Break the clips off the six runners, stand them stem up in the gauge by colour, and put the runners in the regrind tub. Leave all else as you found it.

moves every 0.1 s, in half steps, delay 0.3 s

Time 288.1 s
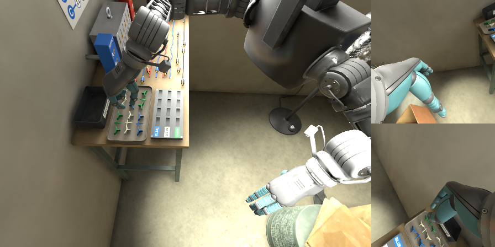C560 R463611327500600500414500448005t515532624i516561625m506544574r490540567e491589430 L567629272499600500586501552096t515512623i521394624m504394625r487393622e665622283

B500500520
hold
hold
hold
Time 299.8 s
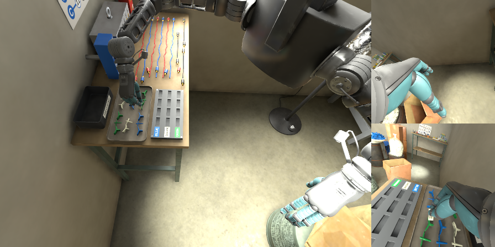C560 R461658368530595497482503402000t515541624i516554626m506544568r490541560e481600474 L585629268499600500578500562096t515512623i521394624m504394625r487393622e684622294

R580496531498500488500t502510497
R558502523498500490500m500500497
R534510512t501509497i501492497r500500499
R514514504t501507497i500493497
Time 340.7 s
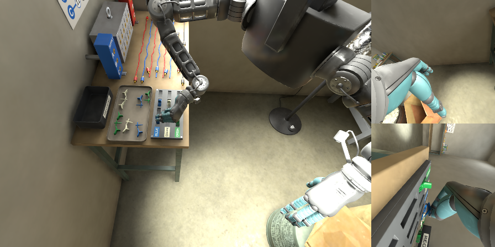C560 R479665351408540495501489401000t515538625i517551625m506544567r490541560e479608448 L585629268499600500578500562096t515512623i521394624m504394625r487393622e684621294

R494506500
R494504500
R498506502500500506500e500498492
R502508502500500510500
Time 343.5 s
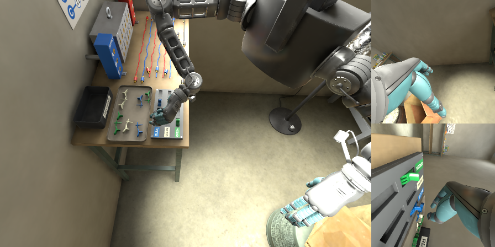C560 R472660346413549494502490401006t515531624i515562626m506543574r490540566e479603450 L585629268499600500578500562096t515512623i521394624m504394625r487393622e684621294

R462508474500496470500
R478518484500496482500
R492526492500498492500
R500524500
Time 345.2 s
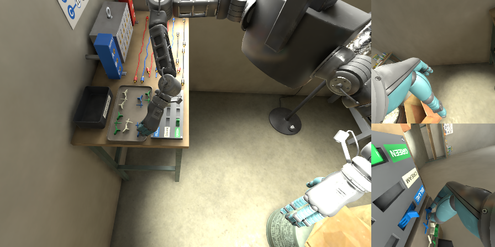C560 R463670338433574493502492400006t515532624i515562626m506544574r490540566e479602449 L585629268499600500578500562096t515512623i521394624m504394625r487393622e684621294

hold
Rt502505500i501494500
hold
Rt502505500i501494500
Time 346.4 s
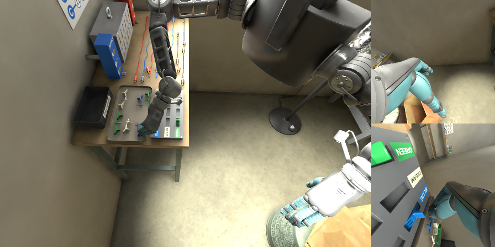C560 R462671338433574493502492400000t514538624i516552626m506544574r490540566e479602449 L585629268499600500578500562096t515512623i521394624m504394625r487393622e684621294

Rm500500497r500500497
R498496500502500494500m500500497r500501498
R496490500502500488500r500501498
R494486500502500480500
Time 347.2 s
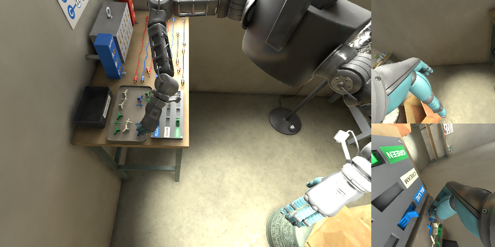C560 R462669338443582495501494400000t514538625i517551625m506544568r490541560e479599450 L585629268499600500578500562096t515512623i521394624m504394625r487393622e684621294

R488494498504500462500
R486494498504500462500t501506498i500497499
R488494498504500462500
R488492498502502462500
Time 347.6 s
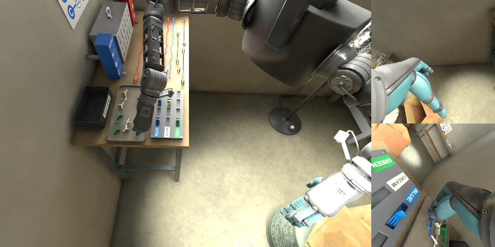C560 R461668338462593497500496400000t514538625i517551625m506544568r490541560e478595449 L585629268499600500578500562096t515512623i521394624m504394625r487393622e684621294

R488496498502500462500e500516486 Le500500500
R488498498504500462500
R488496498504500462500
R488498500504500460500
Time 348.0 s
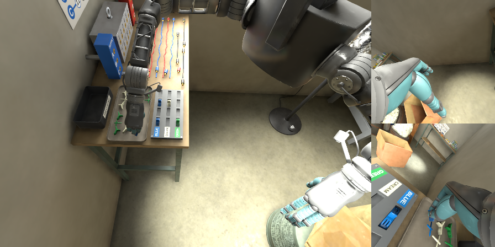C560 R459667338488599499498499400000t514538624i517551625m506544568r490541560e479594448 L585629268499600500578500562096t515512623i521394624m504394625r487393622e684621294

R488498498504500462500
R488498498504500464500
R490498498502500468500
R492504500502500476500
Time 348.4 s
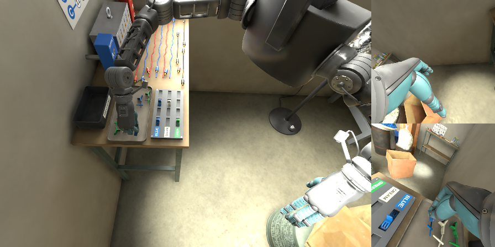C560 R458666338516599503499503400000t514538624i517551625m506544568r490541560e479600443 L585629268499600500578500562096t515512623i521394624m504394625r487393622e684621294

R496510500502500484500
R498512500
R498512500
R496510498
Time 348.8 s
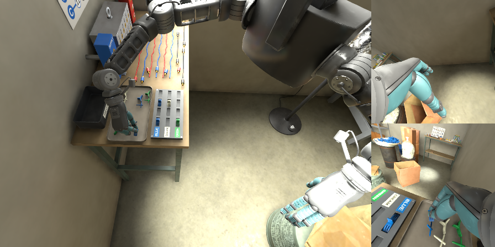C560 R456666338535594505500505400000t514538624i517551625m506544568r490541560e481605436 L585629268499600500578500562096t515512623i521394624m504394625r487393622e684621294

R496510498
R496508496
R496508496t501508498
Ri500497499m500500499r500501499
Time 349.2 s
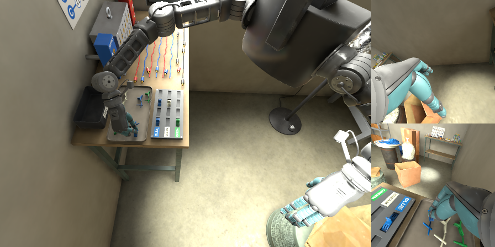C560 R456668337537593505500505400000t514538624i517551625m506544568r490541560e481607434 L585629268499600500578500562096t515512623i521394624m504394625r487393622e684621294

R500504498t500509497i501496498m500501498
R500490500t500510497i501495498r500501498
R502472504t500511497i501494498m500501497r500501498e496480512
R508454522500502500500i501496499r500501498e487468542
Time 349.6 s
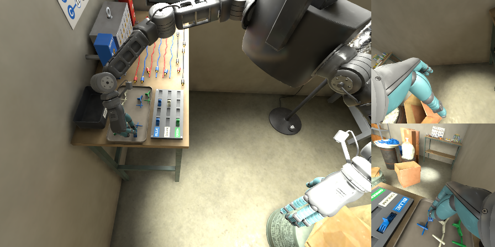C560 R455668337537593505500505400000t515537625i517550625m506544567r490542560e482608433 L585629268499600500578500562096t515512623i521394624m504394625r487393622e684621294

R515452544500504498500t501507498i500498499m500500499e483468570
R527468572500506496500t501507498i500498499m500499501r500499501e485476602
R535486588498508496500t501507498i501496499m500499502e491484618
R539496598498508496500t501509497i501496499e498486622
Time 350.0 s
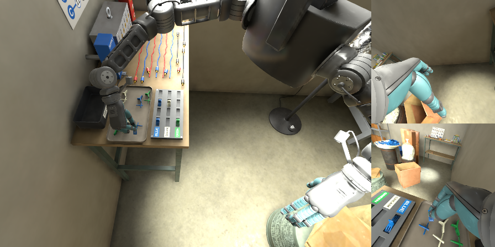C560 R457661341537593504499505400000t514538625i517551626m506545564r490543557e480603440 L585629268499600500578500562096t515512623i521394624m504394625r487393622e684621294

R539498598500508496500t501510496i501495498m500501500e509490616
R539496598500510494500t501510496i500493497m500501499r500501499e517492612
R539496598500510494500t501510497i501490497m500501498r500501498
R539498598500508496500m500500498
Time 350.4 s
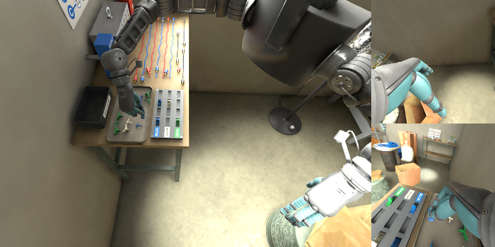C560 R463659357539592501494504400000t514539624i517552626m506544566r490542559e479600458 L585629268499600500578500562096t515512623i521394624m504394625r487393622e684621294

R537496594500508496500m500500498
R533498586500506496500t502509497r500500499
R529500572500506496500
R519506548
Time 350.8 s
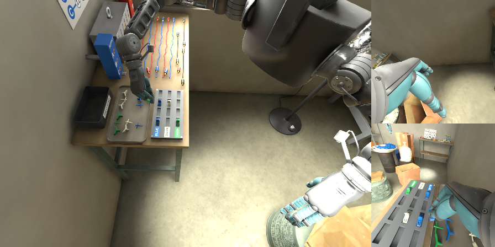C560 R471658377541591498487504401000t514540624i516552626m506545564r490543557e484599481 L585629268499600500578500562096t515512623i521394624m504394625r487393622e684621294

R510512524500502498500t501506498i501494498
R502512508t501504499i500496499m500500502r500500502
Ri501496499m500499503r500499503
R500502500m500499504
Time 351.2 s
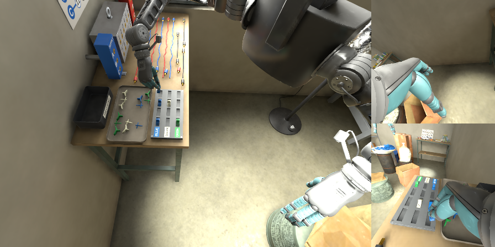C560 R477659390543590496483504402000t514539624i517552626m506545563r490543556e492599497 L585629268499600500578500562096t515512623i521394624m504394625r487393622e684621294

Rr500499502
hold
R500500500
hold
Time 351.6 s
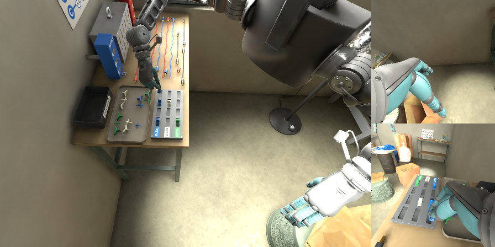C560 R477660391543590496483504402000t514539624i517552626m506544566r490542559e492599498 L585629268499600500578500562096t515512623i521394624m504394625r487393622e684621294

hold
R500506500500500496500
R500514500500502490500
R498520500500504486500
R500522498500504486500
R502524500
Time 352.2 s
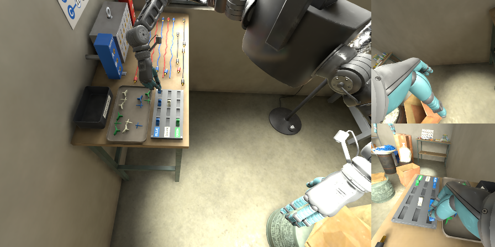C560 R477661390545589496483505402000t514539624i517552626m506544567r490541560e492599497 L585629268499600500578500562096t515512623i521394624m504394625r487393622e684621294

R504522500
R504516500
R504510500
R504508500
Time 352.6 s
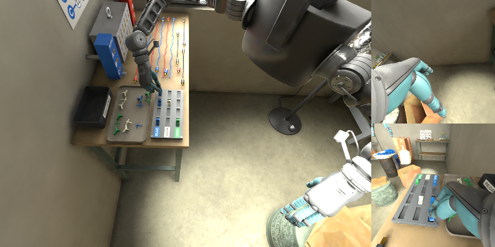C560 R478665390551586496481506402000t514539624i517552626m506544567r490541560e491601496 L585629268499600500578500562096t515512623i521394624m504394625r487393622e684621294

R506508500500500498500t501506498i501494498
R504510500500500490500t500507498i501493498
R500514502500500486500t500508497i501492497m500500499r500501499
R498514500500500488500i501490496m500501498r500501498
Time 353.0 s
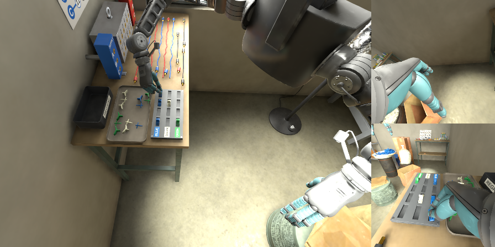C560 R478666390551586495481506402000t515539624i517553626m506544567r490541560e491601496 L584629268499600500578500562096t515512623i521394624m504394625r487393622e684621294

Rt499509497m500500497
Rt498509497m500500497r500501498
R506510502m500501498
R506506502r500501498
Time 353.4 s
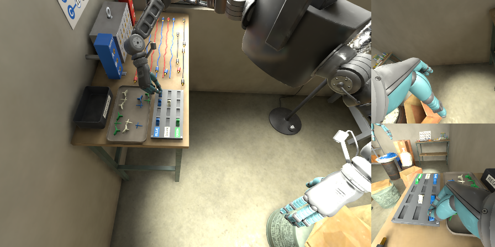C560 R477667390557582495482507402000t517539624i517552626m506544566r490542558e490602494 L584629268499600500578500562096t515512623i521394624m504394625r487393622e684621294

R506492502500500504500e502486506
R506476502500500508500e506482512
R502470500498500510500t499507498i502491497
R500476500498500510500t499504499i501494499m500499501r500499501
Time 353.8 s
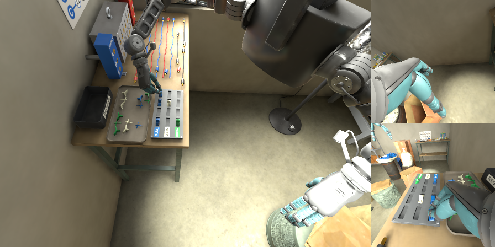C560 R477667390558582496482508402000t516539624i516553626m506545563r490543556e490602494 L585629268499600500578500562096t515512623i521394624m504394625r487393622e684621294

R500486500i501495499m500499502r500499503
R500494500500500504500t499504499m500499503r500498503
Rr500499503
R500498500m500500502
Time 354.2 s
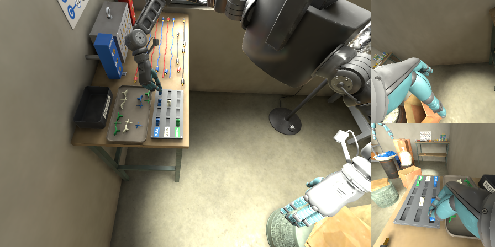C560 R478662390552585495481505402000t514539624i517553626m506545564r490543557e491599496 L585629268499600500578500562096t515512623i521394624m504394625r487393622e684621294

hold
hold
hold
R500510500498502500500
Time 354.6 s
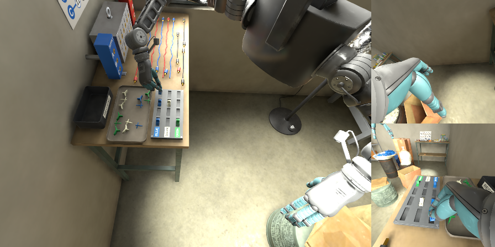C560 R478661390551586495481505402000t514538624i517552626m506544567r490542560e491599496 L585629268499600500578500562096t515512623i521394624m504394625r487393622e684621294

R500520502494504500500
R502524502
R502520500498502498500
R502516498
R502512500
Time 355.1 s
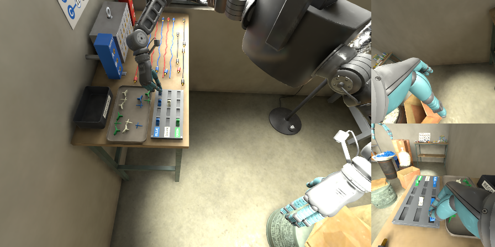C560 R478664390551586492480503402000t514538624i517552626m506544567r490542560e491600497 L585629268499600500578500562096t515512623i521394624m504394625r487393622e684621294

R506508502
R506506502
R500506502500500494500
R494508500500500486500
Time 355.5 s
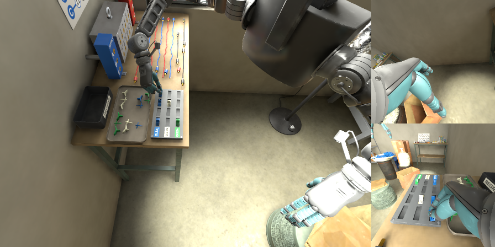C560 R478667390552585492479503402000t514539624i517552626m506544567r490542560e491601497 L585629268499600500578500562096t515512623i521394624m504394625r487393622e684621294

R494508500500500488500t501506498i500495498
Rt501507498i501494498
Rt500508497m500500499r500500499
Rt500509497i501493498m500500498r500500498
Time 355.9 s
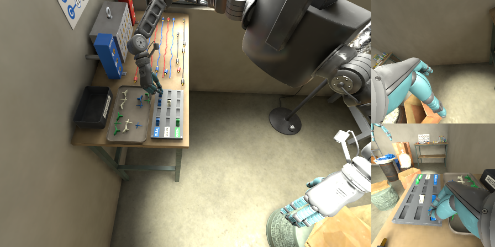C560 R478667390557582492479504402000t515539624i517552626m506544567r490542560e491601496 L585629268499600500578500562096t515512623i521394624m504394625r487393622e684621294

R500500500t500509497i501491497m500500497r500501498
Rr500501498
Rt500509497m500501498
Rr500501498
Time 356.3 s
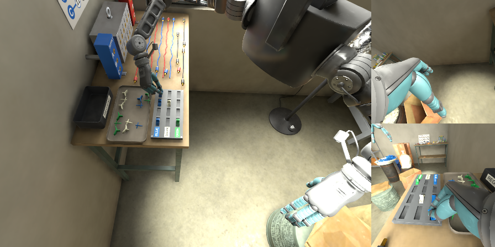C560 R478668390557582492479504402000t515539624i517552626m506544565r490542558e491602495 L585629268499600500578500562096t515512623i521394624m504394625r487393622e684621294

R500500500
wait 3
Ri501492497m500500499
Rt500504499i500496499
Rt500499500i500501500m500500501
Rt500497500i500502500m500500501
Rt500496500i500504500
Rt501492500i499512500m500499503r500499503
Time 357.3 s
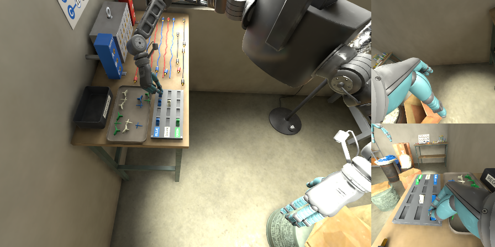C560 R479667390557582492479504402000t514539624i517552626m506545563r490544556e491602495 L585629268499600500578500562096t515512623i521394624m504394625r487393622e684621294

Rt501494500i499509500m500498506r500497506
Rt501498500i499505500m500499504r500497506
Rm500498504r500498506
R500490500t500501500i499499500m500499504r500500505
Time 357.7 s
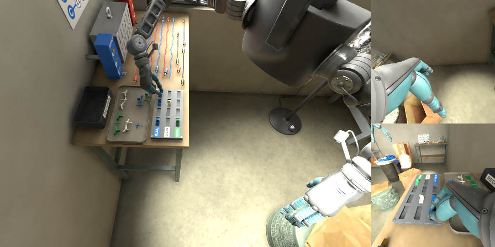C560 R478668390557582492479504402004t515533624i517560626m506545565r490543557e491602495 L585629268499600500578500562096t515512623i521394624m504394625r487393622e684621294

R498474500
R486460496500500506500r500500502
R468458490502496516500m500501502
R452470483504494526500
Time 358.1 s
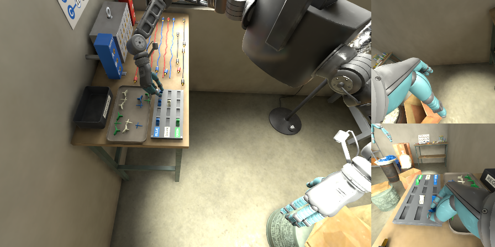C560 R478665390557582492479504402005t515532624i516562626m507542572r490540565e491601496 L585629268499600500578500562096t515512623i521394624m504394625r487393622e684621294

R438484477504492532500
R432494477504494536500
R430498475506492538500m500500501
R436504477506492534500
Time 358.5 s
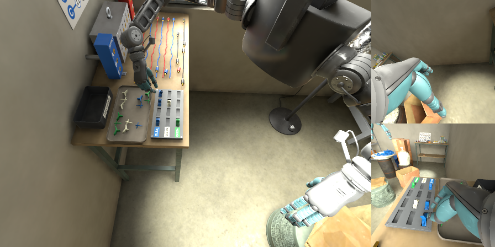C560 R471660388546588494482503402005t515532624i515562626m507543573r490540566e490600494 L585629268499600500578500562096t515512623i521394624m504394625r487393622e684621294

R446512481504494530500e484490470
R464520488502496522500e492494482
R482526496
R496526500
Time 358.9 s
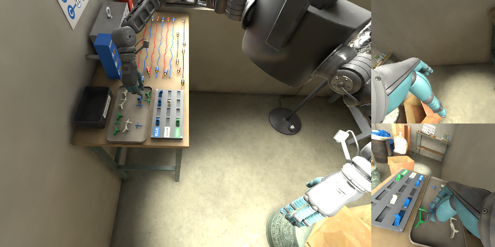C560 R456660384524597499486503401005t515532624i515562626m507543574r490540566e486599487 L585629268499600500578500562096t515512623i521394624m504394625r487393622e684621294

R500514500
hold
R500502500
hold
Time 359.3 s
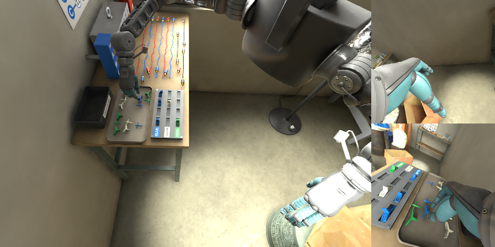C560 R453665383517599500488502401005t515532624i515562626m507543574r490540566e485599485 L585629268499600500578500562096t515512623i521394624m504394625r487393622e684621294

hold
hold
R500482500
R504466502500500502500
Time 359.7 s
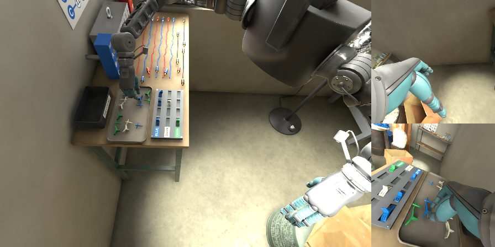C560 R453665383517599500488502401005t515532624i515562626m507543574r490540566e485599485 L585629268499600500578500562096t515512623i521394624m504394625r487393622e684621294

R522462506500500510500
R544472513502500520500
R564484519502500528500
R576496523500500532500
R580502523500500534500
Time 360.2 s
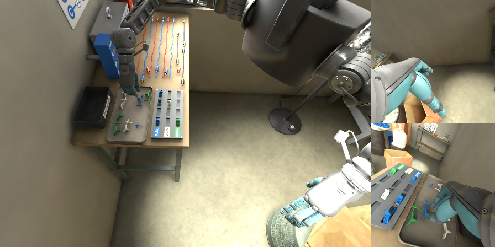C560 R455659383512599500487502401005t515532624i515562626m507543574r490540566e487597489 L584629268499600500578500562096t515512623i521394624m504394625r487393622e684621294

R578502521500500534500
R568502519500500530500
R556502517500500526500
R536506510500500518500
